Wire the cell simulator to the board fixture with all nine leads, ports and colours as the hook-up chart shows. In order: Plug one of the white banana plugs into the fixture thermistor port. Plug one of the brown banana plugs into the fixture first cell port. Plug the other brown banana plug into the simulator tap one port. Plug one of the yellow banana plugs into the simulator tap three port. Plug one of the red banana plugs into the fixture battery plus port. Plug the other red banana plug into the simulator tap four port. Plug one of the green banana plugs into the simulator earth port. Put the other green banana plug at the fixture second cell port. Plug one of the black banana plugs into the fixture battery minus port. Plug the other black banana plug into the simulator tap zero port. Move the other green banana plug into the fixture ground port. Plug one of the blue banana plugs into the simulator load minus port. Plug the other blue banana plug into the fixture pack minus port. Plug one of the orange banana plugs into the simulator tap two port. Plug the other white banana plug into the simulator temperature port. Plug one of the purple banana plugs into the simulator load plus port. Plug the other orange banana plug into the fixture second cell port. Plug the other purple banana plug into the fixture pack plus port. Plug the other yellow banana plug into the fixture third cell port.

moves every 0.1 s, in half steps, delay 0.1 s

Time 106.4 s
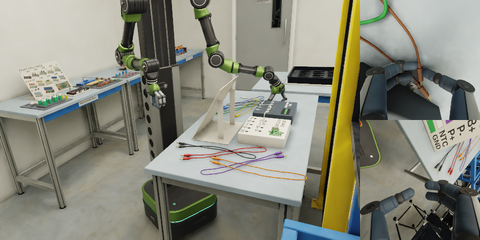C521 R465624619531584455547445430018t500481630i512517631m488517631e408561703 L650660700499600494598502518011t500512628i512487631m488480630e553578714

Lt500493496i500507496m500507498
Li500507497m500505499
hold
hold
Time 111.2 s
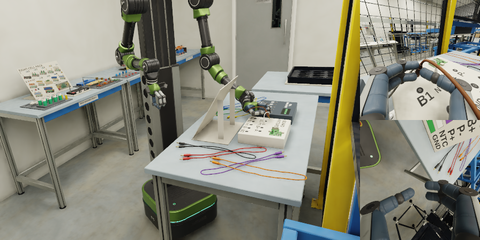C521 R465624619530584455547445430018t500481630i512517631m488517631e408561703 L606634603553502415415511448002t500508628i512490632m488488629e541580708

hold
L497500501499500502500t500494497i500509495m500503499
L497502501493496515500
L497506503487492527500
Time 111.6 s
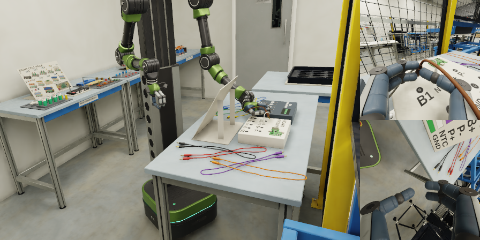C521 R465624619531584455547445430018t500481630i512517631m488517631e408561703 L606634603553503415416510447001t500508628i512490632m488489629e541580708

L498506506482490534500t500493496i500510494m500503499
L498508506481490536500
L498510506482490534500
L499512504483492530500
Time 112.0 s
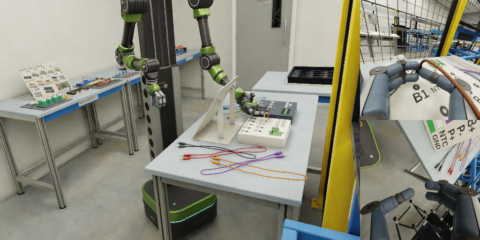C521 R465624619531584455547445430018t500481630i512517631m488517631e408561703 L605635603556505418418491443000t500507628i512490633m488492628e542580707

L499508504489494520500t500494497
L499504502t500497499i500508496m500498502
Lt500498499m500497502
L497500501
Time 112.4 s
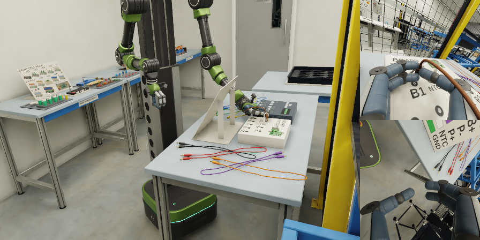C521 R465624619531584455547445430018t500481630i512517631m488517631e408561703 L605637604559507419423475442000t500507628i512490633m488492628e543579705

Lt500496498m500499500
Lt500495497i500509495
L498496499501500503500m500501500
L498492499505502504500
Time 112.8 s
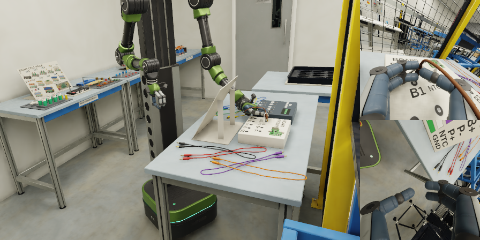C521 R465624619531584455547445430018t500481630i512517631m488517631e408561703 L605637604559507419423475442000t500507628i512490633m488491628e543579705

L498488499515504507500
L497488501524506510500
L497486501533508513500
L497490501537508515500
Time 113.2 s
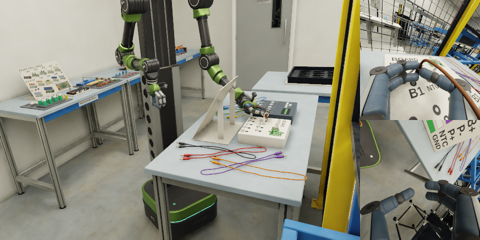C521 R465624619530584455547446430018t500481630i512517631m488517631e408562703 L605636603556515419422477442000t500507628i512490633m488492628e539580709

L500492500537508515500
L500496500535508514500
L498498499530506512500
L498500499524504510500
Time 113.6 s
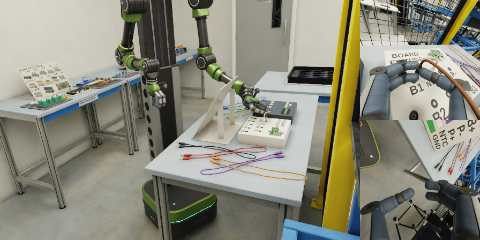C521 R465624619531584455547445430018t500481630i512517631m488517631e408562703 L605635603550537421421482442000t500507628i512490633m488492628e536581713

L498500499515502505500
L499500502508502503500
hold
hold
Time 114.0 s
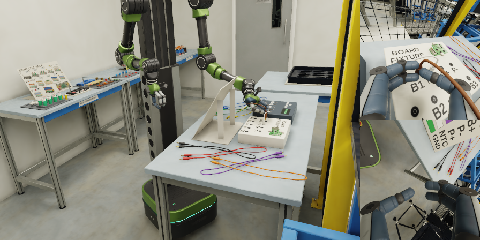C521 R465624619531584455547445430018t500481630i512517631m488517631e408561703 L604636603546547425420486441000t500507628i512490633m488492628e536581713

hold
L500500500
L502502501
L502504501
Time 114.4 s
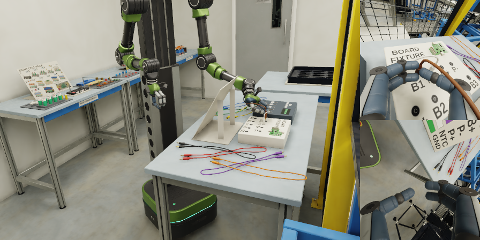C521 R465624619531584455547445430018t500481630i512517631m488517631e408561703 L604636604546547425420486442000t500507628i512490633m488492628e536581713

L500506500
L497508501
L497510501
L499510502
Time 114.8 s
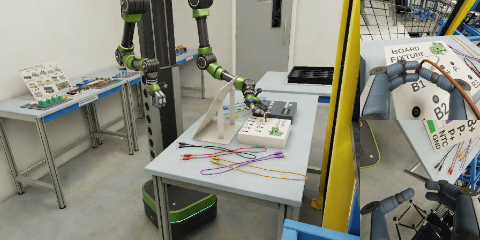C521 R465624619531584455547445430018t500481630i512517631m488517631e408561703 L605637604546547425420486442000t500507628i512490633m488492628e537580712

L500508500
hold
Lt500494497i500510494
Lt500493496i500511494m500501499
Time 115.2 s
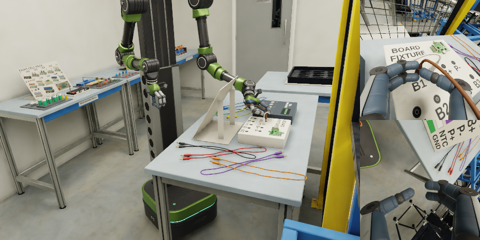C521 R465624619531584455547445430018t500481630i512517631m488517631e408561703 L605638604546547425420486442000t500507628i512490633m488492628e537580712

hold
hold
L499506502t500489493i500514491m500504498
L499512502t500488492i500516491m500505498
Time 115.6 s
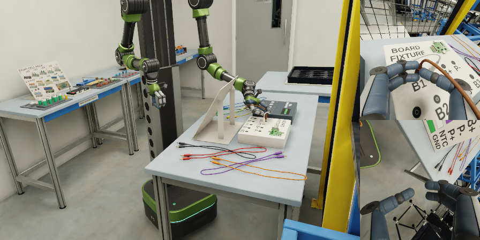C521 R465624619531584455547445430018t500481630i512517631m488517631e408561703 L605638603546547425420486442000t500507628i512490633m488493627e537580712

L499518502t500488491i500516490
L497522501t500488492i500517490
L500520500
L499524502t500488492
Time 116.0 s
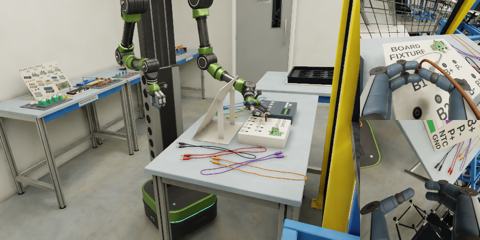C521 R465624619531584455547445430018t500481630i512517631m488517631e408561703 L605640603546547425420486442000t500506627i512490633m488496626e538580711

hold
hold
hold
hold
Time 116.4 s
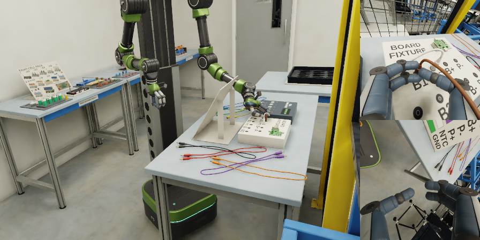C521 R465624619531584455547445431018t500481630i512517631m488517631e408561703 L605641603546547425420486442000t500506627i512490633m488496626e538580710

hold
L499506502
L499502502
L499498502
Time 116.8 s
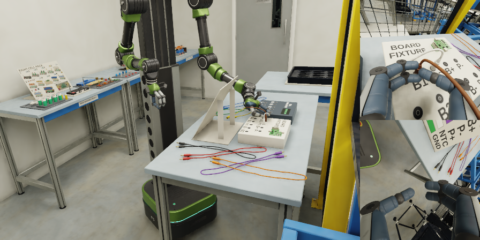C521 R465624619531584455547445430018t500481630i512517631m488517631e408561703 L605641603546547425420486442000t500506627i512490633m488496626e538580710

L499496502
L499494502
Lt500489493i500516491m500501500
Lt500491494i500514492m500499500
Lt500489493i500516491m500501500
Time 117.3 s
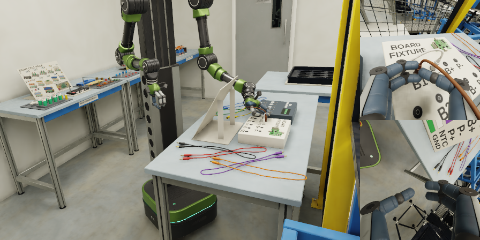C521 R465624619530584455547445430018t500481630i512517631m488517631e408562703 L604641604546548425420486442000t500506628i512489633m488496627e538580711

Lt500488492i500517490m500502499
hold
L500500500t500494494i500511492m500498500
L500502500t500505499i500500496m500491503
Lt500513501i500493497m500486504
L499500504t500515503i500491499m500487504
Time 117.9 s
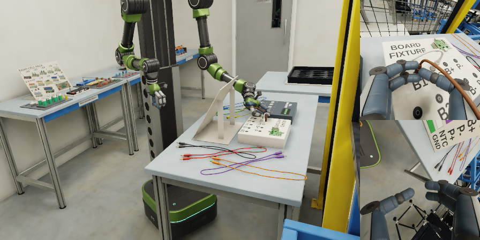C521 R465624619531584455547445430018t500481630i512517631m488517631e408561703 L605641603546547425420485442000t500507627i512489632m488494627e538580711

L491496514t500514503i500491500m500488504
L485492526t500506501i500496500m500494501
L477490543m500498500
L474486559
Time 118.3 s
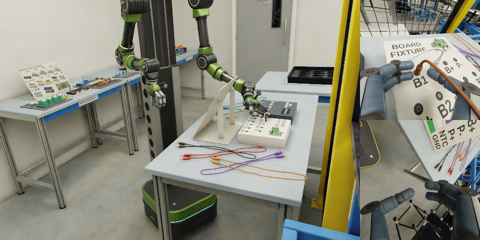C521 R465624619530584455547446430018t500481630i512517631m488517631e408561703 L604641605546547425420486442025t500522630i512480631m488480631e536581712

L472480577m500501500
L472472594
L477458611t500499500
L484446617
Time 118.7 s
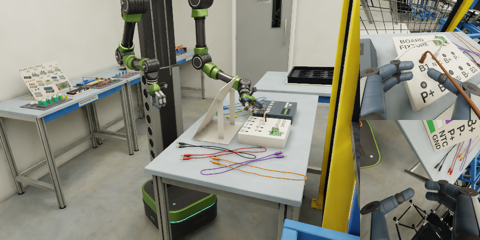C521 R465624619530584455547446430018t500481630i512517631m488517631e408562703 L600638617546548425420485442024t500522630i512481630m488481631e527581721

L490444604t500499500
L500452582500500500500
L534464568502498501500
L571472564506496502500
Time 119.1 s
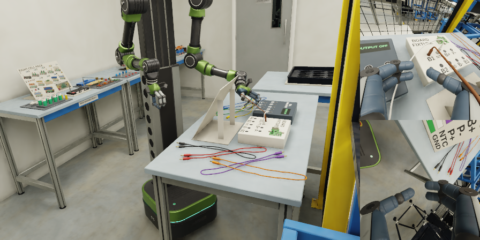C521 R465624619531584455547445430018t500481630i512517631m488517631e408562703 L598629634546548425420486441022t500520629i512481630m488481631e515579727

L596480577511492506500
L603486590515488507500
L592492609518484508500
L577496621520482509500
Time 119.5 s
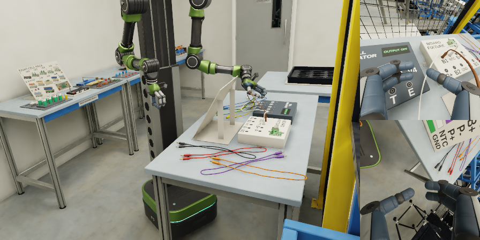C521 R465624619531584455547445430018t500481630i512517631m488517631e408561703 L612625647548553430423487438022t500520629i512481630m488481631e518580721

L557496631522482510500
L538498637522480510500
L519498642522480510500
L500498642522480510500
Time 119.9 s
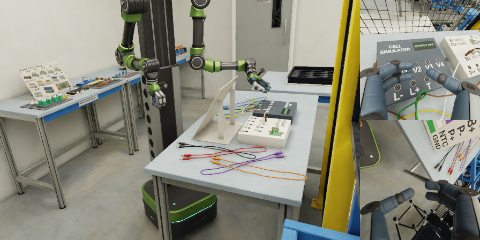C521 R465624619531584455547445430018t500481630i512517631m488517631e408561703 L623625669551563441430490429022t500520629i512481630m488481631e522580718

L480498641522482510500
L459500634520484509500
L439500619518486508500
L429500596515488507500
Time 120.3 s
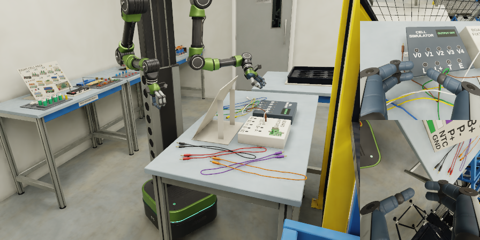C521 R465624619531584455547445430018t500481630i512517631m488517631e408561703 L621625694553572455439496421022t500520629i512481630m488481631e519580714

L428500569511492504500
L437500542
L457500521504498501500
hold
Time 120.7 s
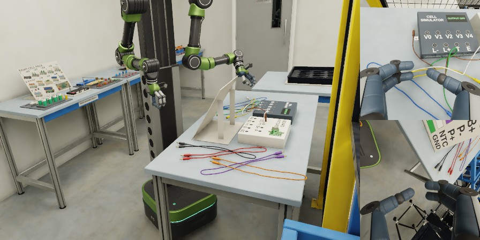C521 R465624619531584455547445430018t500481630i512517631m488517631e408561703 L609625708553576463443499418022t500520629i512481630m488481631e512578708

hold
hold
hold
hold
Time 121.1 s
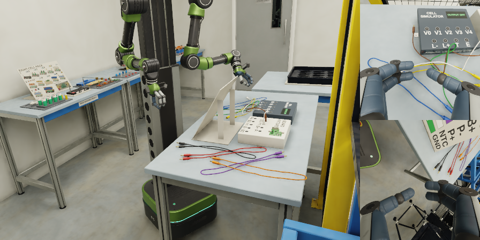C521 R465624619531584455547445430018t500481630i512517631m488517631e408561703 L607625709553577464443500418022t500520629i512481630m488481631e510578707

L522502497499496502500t500504500i500496500m500496500
L547506493497490503500
L574514487490474511500i500497500
L587522485485460520500
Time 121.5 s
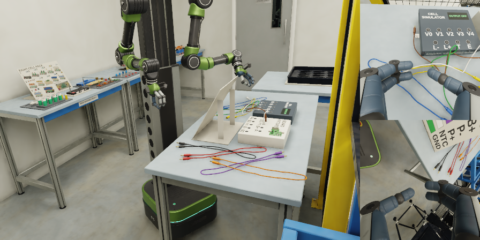C521 R465624619531584455547445430018t500481630i512517631m488517631e408561703 L610625709553577464445499416028t500523629i512478630m488478631e512578709

L594526485480446527500
L592528485477436530500
L588528483475432531500
L584526484475428531500
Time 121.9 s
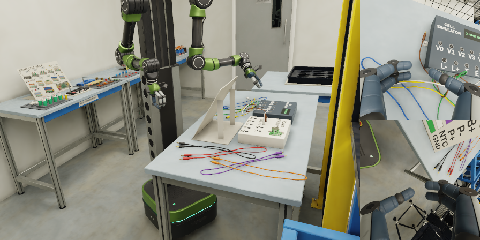C521 R465624619531584455547445430018t500481630i512517631m488517631e408561703 L626630707551581471472484405030t500524629i512477630m488477631e520580714

L580526483475428531500
L579526485475428531500
L579528485475428531500
L582530483475428531500
